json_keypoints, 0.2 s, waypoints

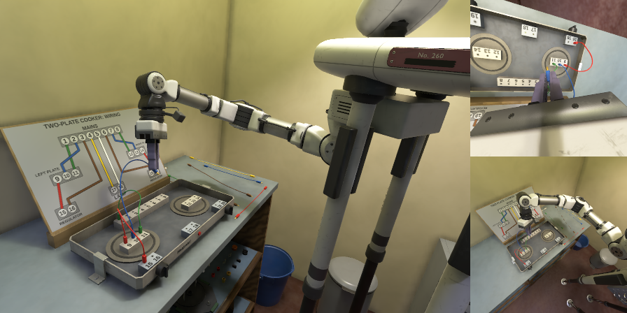R 465 506 231, -31 8 -95, -75 59 30, 7. Base. Camera -231 710 539, 77 -53 -35, -53 -84 9
{"arm": {"points": [503.1, 496.2, 344.4, 475.7, 497.9, 226.8, 455.3, 514.0, 234.9]}, "base": [0.0, 0.0, 0.000]}

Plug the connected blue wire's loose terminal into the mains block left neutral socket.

{"arm": {"points": [514.1, 508.6, 355.9, 487.1, 516.0, 238.7, 468.9, 522.2, 245.1]}, "base": [-0.2, 0.1, 0.000]}
